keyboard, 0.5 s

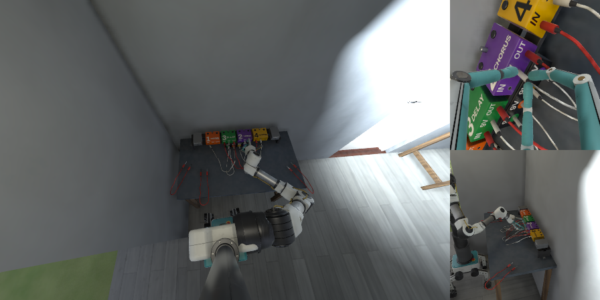R 179 1064 626, -1 65 76, 1 76 -65, 17, tips 0 -19 200, 8 8 197, -9 11 197. Base. Camera 1188, 0 88 47, 100 0 0

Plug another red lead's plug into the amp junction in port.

> d114 r3 s47 k1 q9 z5 thumb 0 1 0 index 5 1 2 middle -5 -2 1
